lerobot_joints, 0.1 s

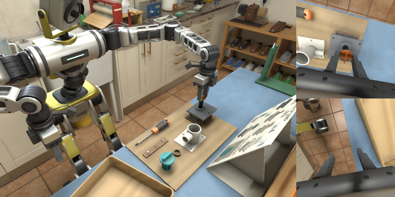R joints 125 61 -122 125 -77 80 -31, 352 -240 960, 0 0 -100, 100 -1 0, 59. L joints 97 60 -97 82 93 -90 22, 489 381 937, 0 1 -100, 0 100 1, 33. Torso joints 377. Base. Camera 881 -318 1494, -59 55 -60, 69 73 -1
{"right_j1.pos": 125.2, "right_j2.pos": 60.7, "right_j3.pos": -122.3, "right_j4.pos": 125.2, "right_j5.pos": -76.7, "right_j6.pos": 79.9, "right_j7.pos": -30.9, "right_grip.pos": 54, "left_j1.pos": 96.5, "left_j2.pos": 59.8, "left_j3.pos": -96.6, "left_j4.pos": 82.3, "left_j5.pos": 92.9, "left_j6.pos": -89.9, "left_j7.pos": 22.3, "left_grip.pos": 30, "t1.pos": 376.6, "forward.pos": 0.0, "left.pos": 0.0, "turn_left.pos": 0.0}

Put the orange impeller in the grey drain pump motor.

{"right_j1.pos": 125.2, "right_j2.pos": 60.7, "right_j3.pos": -122.3, "right_j4.pos": 125.2, "right_j5.pos": -76.7, "right_j6.pos": 79.9, "right_j7.pos": -30.9, "right_grip.pos": 54, "left_j1.pos": 96.3, "left_j2.pos": 59.9, "left_j3.pos": -96.6, "left_j4.pos": 82.4, "left_j5.pos": 92.8, "left_j6.pos": -89.6, "left_j7.pos": 22.4, "left_grip.pos": 21, "t1.pos": 376.7, "forward.pos": 0.0, "left.pos": 0.0, "turn_left.pos": 0.0}
